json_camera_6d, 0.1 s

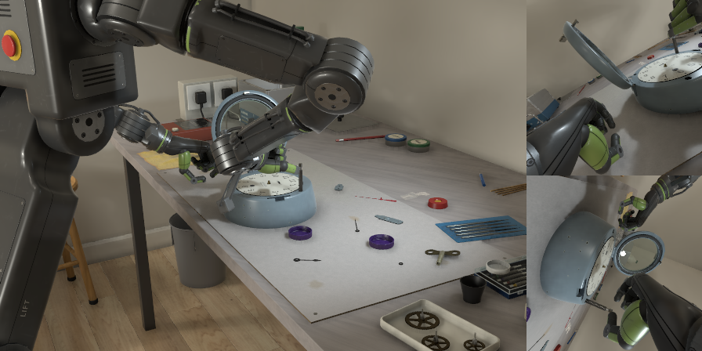R 63 -19 1368, 86 18 48, -42 -28 86, 10, tips 17 29 106, 18 65 108, 7 44 74, -10 40 66, -21 39 60. L -129 13 1585, 40 89 22, -86 45 -23, 3, tips 17 -34 107, 18 -60 107, 6 -43 74, -10 -40 66, -21 -39 59. Base. Camera 554, -4 -94 -33
{"right": {"position": [0.063, -0.019, 1.368], "rotation": [-0.289, 0.942, 0.169, -0.420, -0.284, 0.862], "gripper": 0.010, "thumb": [0.017, 0.029, 0.106], "index": [0.018, 0.065, 0.108], "middle": [0.007, 0.044, 0.074], "ring": [-0.010, 0.040, 0.066], "little": [-0.021, 0.039, 0.060]}, "left": {"position": [-0.129, 0.013, 1.585], "rotation": [0.304, 0.098, -0.948, -0.864, 0.448, -0.231], "gripper": 0.003, "thumb": [0.017, -0.034, 0.107], "index": [0.018, -0.060, 0.107], "middle": [0.006, -0.043, 0.074], "ring": [-0.010, -0.040, 0.066], "little": [-0.021, -0.039, 0.059]}, "base": [0.000, 0.000, 0.000]}

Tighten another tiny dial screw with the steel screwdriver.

{"right": {"position": [0.062, -0.027, 1.365], "rotation": [-0.408, 0.899, 0.161, -0.315, -0.304, 0.899], "gripper": 0.011, "thumb": [0.017, 0.029, 0.106], "index": [0.017, 0.066, 0.108], "middle": [0.007, 0.044, 0.074], "ring": [-0.010, 0.040, 0.066], "little": [-0.021, 0.039, 0.060]}, "left": {"position": [-0.129, 0.013, 1.585], "rotation": [0.304, 0.098, -0.947, -0.864, 0.447, -0.231], "gripper": 0.003, "thumb": [0.017, -0.034, 0.107], "index": [0.018, -0.060, 0.107], "middle": [0.006, -0.043, 0.073], "ring": [-0.010, -0.040, 0.066], "little": [-0.021, -0.039, 0.059]}, "base": [0.000, 0.000, 0.000]}
